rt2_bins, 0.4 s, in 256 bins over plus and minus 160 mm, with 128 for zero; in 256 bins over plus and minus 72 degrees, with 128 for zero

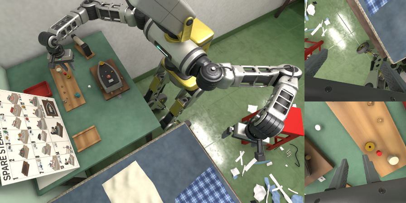R 483 -345 90, -1 0 -100, 87 -50 -1, 30. L 90 479 147, 0 0 -100, 57 -82 0, 110. Base. Camera 463 395 863, -25 -35 -90, -79 61 -1

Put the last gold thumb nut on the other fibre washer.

0 152 115 121 128 128 174 184 128 128 128 128 128 128 0 128 128 128
